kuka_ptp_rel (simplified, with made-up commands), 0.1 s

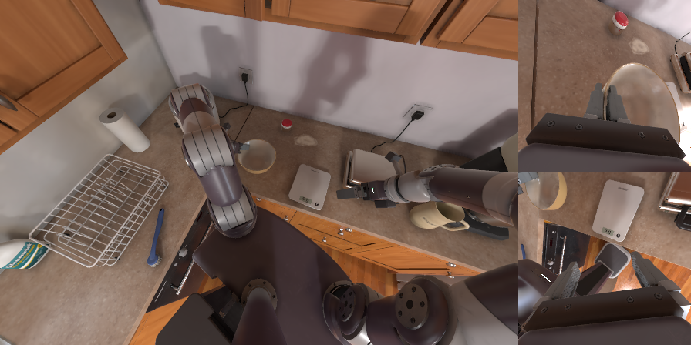R joints -7 10 0 130 37 42 113, 350 -63 297, 1 41 -91, 70 -66 -29, 94. L joints 63 33 46 91 94 49 38, 379 442 110, 75 -19 -64, 3 -95 32, 12. Torso joints 872. Camera -7 44 820, 38 30 -87, 63 -78 0

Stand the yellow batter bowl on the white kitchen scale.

L: PTP_REL {A1 -1.73, A2 -1.43, A3 1.15, A4 1.23, A5 2.13, A6 0.32, A7 -1.17}
L: GRIP(0.0)
